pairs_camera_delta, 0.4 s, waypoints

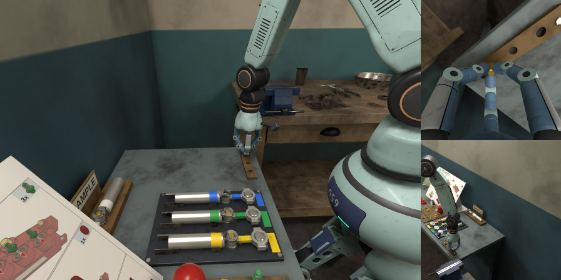R 124 36 762, 0 87 48, -91 20 -36, 5, tips 0 -11 146, 10 6 146, -9 5 146. Base. Camera 432, -1 -88 -48

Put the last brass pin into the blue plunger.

position x=-5 y=-28 z=-28 grip=+4 thumb thumb_x=+0 thumb_y=+17 thumb_z=-10 index index_x=-22 index_y=-13 index_z=-16 middle middle_x=+23 middle_y=-13 middle_z=-17
